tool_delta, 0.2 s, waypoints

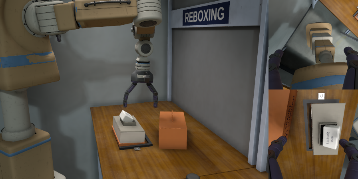R 19 309 1005, -8 100 -2, -98 -8 -17, 114, tips 0 -66 147, 0 65 147. L -413 35 1230, 0 100 0, 80 0 -60, 126, tips 0 75 146, 0 -74 147. Base. Camera 459, -1 24 97, 100 2 0

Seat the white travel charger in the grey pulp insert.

R493522504498500494501t500500500i500500500 L500500500 B500500500
